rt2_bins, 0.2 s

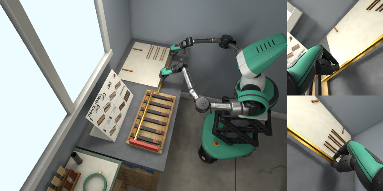R 706 -283 870, 12 -12 -99, 99 5 11, 0, tips 15 39 124, 16 56 125, 6 45 63, -10 43 56, -22 42 51. L 705 23 876, 14 10 -98, -99 0 -14, 0, tips 15 -42 125, 16 -54 126, 6 -44 74, -10 -40 66, -21 -39 60. Base. Camera 503 1081 2046, 20 -57 -80, -94 -33 0

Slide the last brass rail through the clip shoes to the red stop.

0 128 128 128 128 128 128 254 128 128 128 128 128 128 128 128 128 128 128 128 128 128 128 129 128 128 128 128 128 255 129 118 124 130 138 124 129 128 126 128 128 125 128 128 126 128 128 128
